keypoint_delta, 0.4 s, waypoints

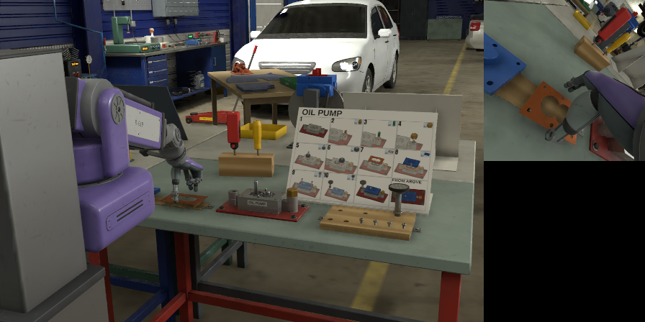R -190 527 1566, 0 100 0, 40 0 92, 93, tips 15 -7 122, 24 102 120, 7 103 123, -9 31 78, -18 32 70. Base. Camera 563, -1 27 96, 100 3 0

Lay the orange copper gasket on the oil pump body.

R499514498503499504498499496t500500499i500498500m500498500r500499499l500500501 B500500500
